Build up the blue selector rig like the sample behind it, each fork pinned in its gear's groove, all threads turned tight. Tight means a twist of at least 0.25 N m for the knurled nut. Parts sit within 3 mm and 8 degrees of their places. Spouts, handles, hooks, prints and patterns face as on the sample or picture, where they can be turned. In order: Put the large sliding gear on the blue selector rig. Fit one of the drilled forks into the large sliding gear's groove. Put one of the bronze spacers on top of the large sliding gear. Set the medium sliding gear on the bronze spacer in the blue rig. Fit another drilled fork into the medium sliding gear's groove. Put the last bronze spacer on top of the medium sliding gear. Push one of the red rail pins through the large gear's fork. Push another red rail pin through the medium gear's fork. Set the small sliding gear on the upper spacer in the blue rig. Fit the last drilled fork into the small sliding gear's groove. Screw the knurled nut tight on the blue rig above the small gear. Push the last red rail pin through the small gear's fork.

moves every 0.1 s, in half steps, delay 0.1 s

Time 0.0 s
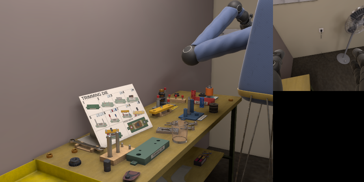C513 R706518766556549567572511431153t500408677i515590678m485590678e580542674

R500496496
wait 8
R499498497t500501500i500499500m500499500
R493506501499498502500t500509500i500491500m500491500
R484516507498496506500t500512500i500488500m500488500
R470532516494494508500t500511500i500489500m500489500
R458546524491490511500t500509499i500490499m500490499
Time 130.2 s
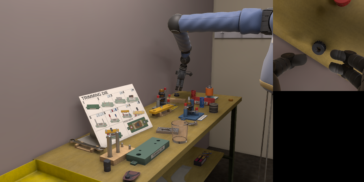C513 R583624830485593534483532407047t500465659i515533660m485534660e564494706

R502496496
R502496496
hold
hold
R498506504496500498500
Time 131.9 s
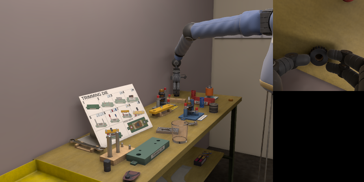C513 R580638836500600500486500401031t500472659i515526661m485524660e592507734

Rt500500498i500499498m500502499
hold
Rt500503499i500496499m500498499
hold
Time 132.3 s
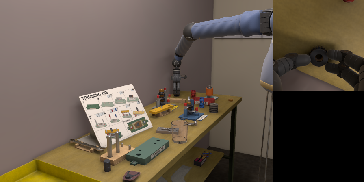C513 R580638836500600500486500401032t500472658i515526659m485525660e593508734

hold
hold
Rm500499500
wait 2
R502494494
R501486492
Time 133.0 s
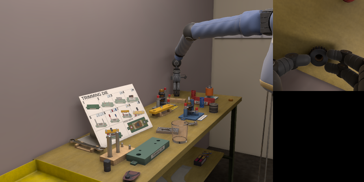C513 R580638836500600500486500401030t500472658i515525660m485524660e592507734

R501472483504500502500
R503458473507502503500t500504499i500496499m500498499
R502452460514502508500
R503452450520500510500t500505498i500495498m500497499
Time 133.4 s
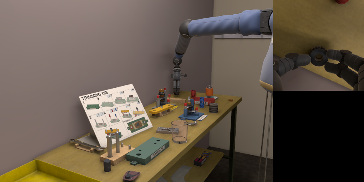C513 R580631832496600506485505401030t500473659i515525660m485524660e581500724

R505456446524500510500
R506460444528502511500t500506498i500494498m500496499
R505464440531504515500
R506466429535504519500t500507497i500493498m500495498
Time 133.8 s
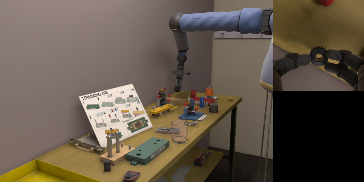C513 R580623820487596526482523404029t500473659i515525660m485524660e562491704

R506464416540504523500
R506458401541504526500
R506456386535504525500
R505456377524504521500
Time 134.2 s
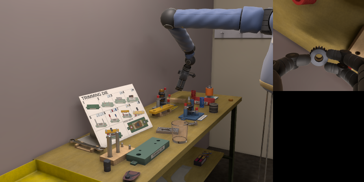C513 R580614801471580552473545415029t500473659i515525661m485524660e549485680

R504458374508506516500
R503460372497506512500
R503460367491504511500e488438439
R502460364487504510500e494436446
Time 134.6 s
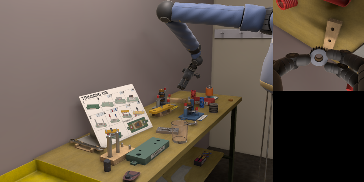C513 R581606774466576555465544417029t500473659i515525661m485524660e543474662

R503464363485504509500e497436445
R502468364484504507500e501436444
R500470364478504502500e507428447
R501472366469504496500e511422446
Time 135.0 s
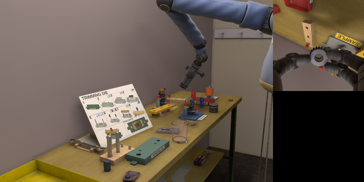C513 R581599744464580548460533414029t500473659i515525661m485524660e543459648

R498476374460504486500e514422439
R496482379454504475500e518424434
R494486387453504468500
R495492392454504466500
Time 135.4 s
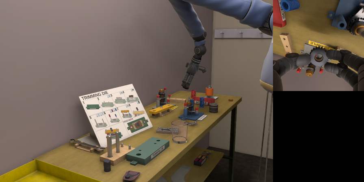C513 R581596718479595523460513409029t500473659i515525661m485524660e546443633

R497504403462502467500
R497512419470502473500
R497522438480502481500
R500524459489500491500
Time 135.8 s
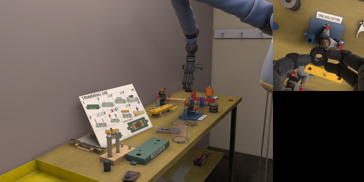C513 R580599700498600503460502408029t500473659i515525661m485523660e546443622

R500522478
R501514492498500499500e495514511
hold
hold
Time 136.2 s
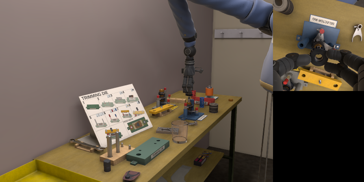C513 R580603697499600501460500408029t500473659i515525661m485523660e545445622

hold
hold
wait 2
R502498501
hold
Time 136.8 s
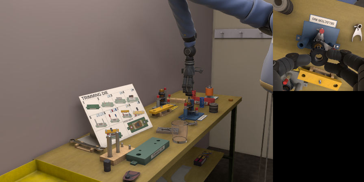C513 R580603697499600501460500408029t500473659i515525661m485523660e545445622

hold
hold
R503502499500500496500
R503510499500500494500
R503516497500500496500
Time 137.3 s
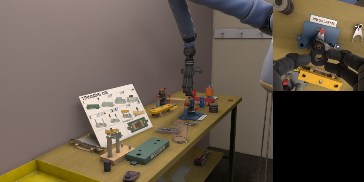C513 R580604698501600500460501408029t500473659i515525661m485523660e544447622

R502514496
R503512499
R503508499
R503504497
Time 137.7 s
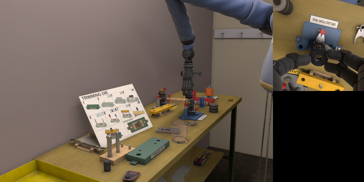C513 R580608698502600500460501408029t500473659i515525661m485523660e543451623

R502502496t500508496m500494497
R502502496
R503502499
R503502499
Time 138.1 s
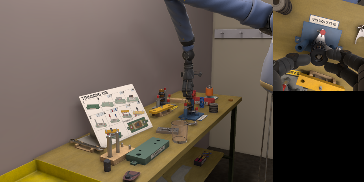C513 R580610697502600500460501408029t500473659i515525661m485523660e543452623

R503504499
R503508499
R503512497
R503514497
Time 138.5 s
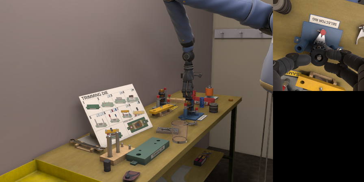C513 R580612698502600500460501408029t500473659i515525661m485523660e542454623

R503512499
hold
R503498497
R503496497
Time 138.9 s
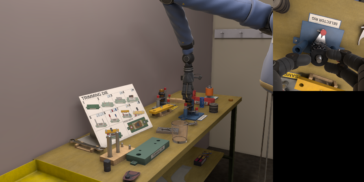C513 R580614697502600500460501408029t500473659i515525661m485523660e541456624

hold
Rt500506497i500495498m500496498
Rt500502499i500498499m500498499
Rt500499500i500501500m500501500
Rt500498500i500502500m500502500
Rt500496500i500504500m500504500
Rt500495500i500505500m500505500
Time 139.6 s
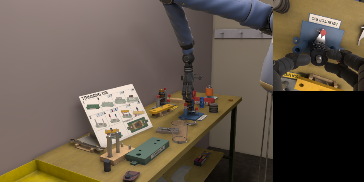C513 R580614698502600500460501408031t500472659i515526661m485525660e541456624

R501498498t500497500m500505500
Rt500499499
Ri500501499
hold
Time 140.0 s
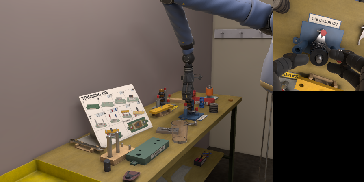C513 R580614698502600500460501408040t500468658i515530660m485530660e541456624

R503494497t500497500i500503499m500503500
R503482497
R502468496t500497500i500503500m500503500
R502458486504498502500e512466481
R506454470507498505500t500503500i500496500m500495500e512466455
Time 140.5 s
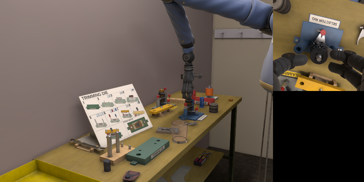C513 R580610697502600501460501408045t500466658i515533660m485533660e543451621

R507468442517494511500t500503500e509488409
R508488417525488517500t500504500i500495500e512496377
R508508395530482521500i500499500m500500499e520482387
R509522385528476520500t500504499i500499499m500499499e525478409
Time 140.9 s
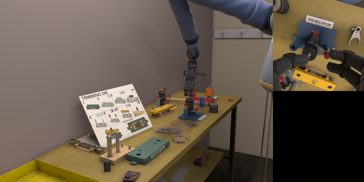C513 R581606684492599514466511407038t500469658i515529660m485528660e546446599

R508536382515472511500t500500499i500499500m500499500e518504414
R508548382501472498500t500502499i500497499m500497499e511532409
R505558398491478490500t500504499i500495499m500495499e505554415
R503550430491486490500t500500501i500500501m500500501e501558434
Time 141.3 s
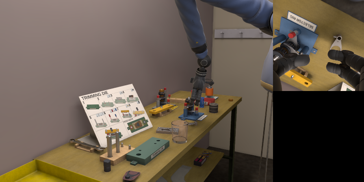C513 R582615660484597520483517403034t500471657i515527659m485527659e549451580

R504528465m500502501e499534465
Re497506497
R504496500498500499500
hold
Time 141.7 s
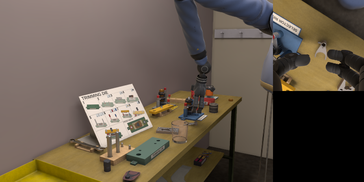C513 R582620653487598516488515402035t500471658i515527660m485528660e549456575

hold
R497510497499500497500
R493526495495500491500
R491544496483500478500
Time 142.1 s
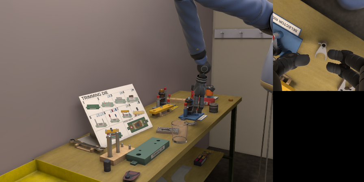C513 R582622653489598515489514402035t500471658i515527660m485528660e548457576

R488556497474500468500
R489558500475500470500
R494552500485500479500
R500540496494500489500
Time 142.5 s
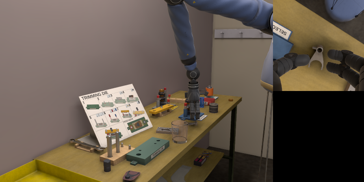C513 R579634653508600500490500400035t500471658i515527660m485528660e542463591

R503530493497500497500t500505500i500496500m500496500
R504520495t500506500i500495500m500495500
R501514498i500495500m500495500
R500506500t500503500i500495500m500495500
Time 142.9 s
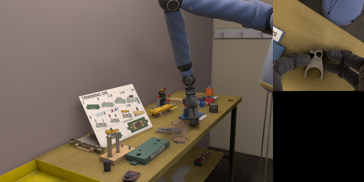C513 R580641652512599497490499401027t500475658i515524660m485525660e541469593

Rt500502500i500495500m500495500
Rt500502500i500495500m500495500
Rt500498500i500495500m500499500
Ri500498500m500501500
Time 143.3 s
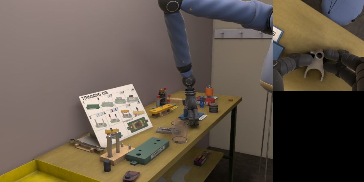C513 R579641652511599497490498401021t500477659i515519660m485520660e541469593

Rt500501499i500499499m500499499
Rt500504498i500499498m500497498
Rt500506498i500497498m500495498
Rt500504499i500498499m500496499
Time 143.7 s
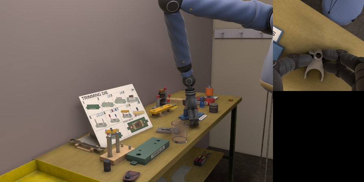C513 R579641652511599497490499401019t500477658i515517659m485520659e541469593

hold
Ri500498499
Rt500503499i500497499
R503496499m500496499
R503486499t500504499
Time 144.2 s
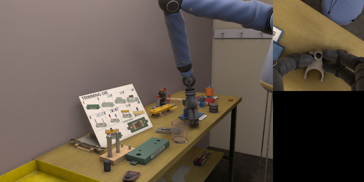C513 R579641652511599497490499401018t500478658i515517659m485519660e541469593

R502474501
R504454510503496503500t500505498m500496499
R507438525508490508500
R513424547516474513500i500497499m500495498
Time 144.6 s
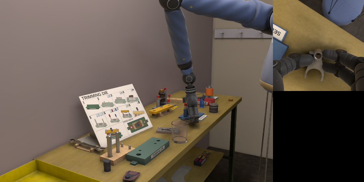C513 R580635654510600499492500400018t500478659i515516659m485519660e543462591

R518416568525458519500e518462471
R521414585531440515500t500505497e516472472
R521416595532430507500t500506497e509478489
R518428594522432494500e502470533
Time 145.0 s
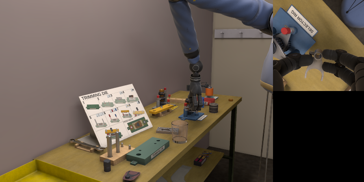C513 R583617670496598518527518405017t500478659i515516659m485519660e546455587

R516438593512436486500e498458573
R517450591501442483500e493470590
R518460587491446481500e485506589
R517466585485448483500e477536581
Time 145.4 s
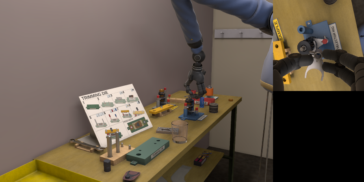C513 R586605691496598521567518428017t500478659i515516660m485519660e544449606

R516482582484454487500e474558589
R516502582484462491500e481550615
R514524566486472497500
R511544541489484500500
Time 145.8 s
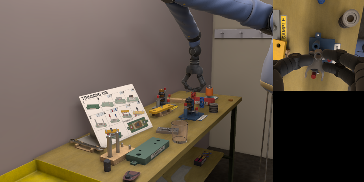C513 R589603708500600509588504452017t500478659i515516660m485519660e541458627

R507546516496492500500
R503534503
R502516496
hold
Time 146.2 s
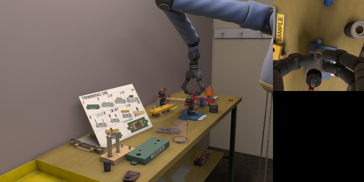C513 R590612712500600505590502457017t500478659i515516660m485519660e539465633

R503498497
R503498499499500502500
hold
hold
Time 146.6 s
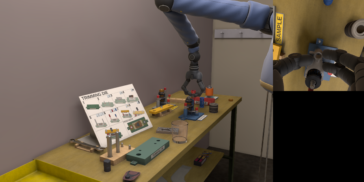C513 R590613712500600505590502457017t500478659i515516660m485519660e540465634

R502498496499500502500
R502502494498502504500
R502506496497502503500
R503508499497500503500
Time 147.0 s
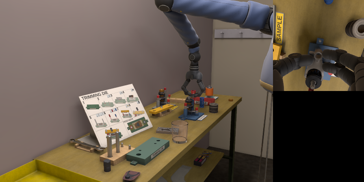C513 R590614712498600504590503456017t500478659i515516660m485519660e540465637

R501508498
R502506496
R501502492
R497500490
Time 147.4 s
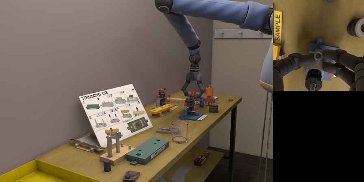C513 R590616712497600503590504456017t500478659i515516660m485519660e540466638

R496498490
R496498490
R496496488
R496496488
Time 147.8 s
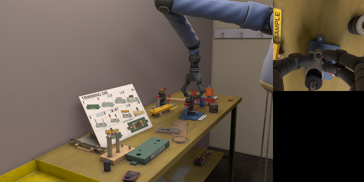C513 R589616710497600503590504457017t500478659i515516660m485519660e539466635

R496496490
R497498490
R498498488
R496498488
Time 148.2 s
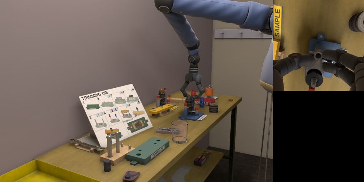C513 R588616708497600503590504456017t500478659i515516660m485519660e539466633

R496498490499500502500
R499498493496500505500
R502500496
R503500499497500501500
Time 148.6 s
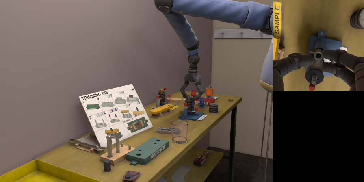C513 R586616706495600501590505456017t500478659i515516660m485519660e539466634

Ri500497500m500494498
hold
R502496496
hold
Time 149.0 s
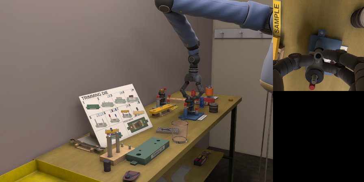C513 R586617706495600500590504456017t500478659i515516660m485519660e539465635

R503498499
hold
hold
hold
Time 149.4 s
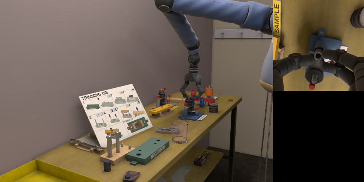C513 R586616706496600500590504456017t500478659i515516660m485519660e539465635

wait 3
Rt500504498i500498500m500497499
Rt500501500i500499500m500499500
Rt500499500i500501500m500501500
Rt500497500i500503500m500503500
Rt500496500i500504500m500504500
hold
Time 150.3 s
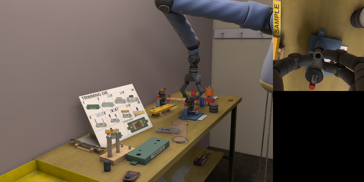C513 R586616706496600500590504456021t500476659i515518660m485520660e539465635

Rt500499500i500504500
Rt500501500
R503494497t500498500i500506500m500504500
R503488499
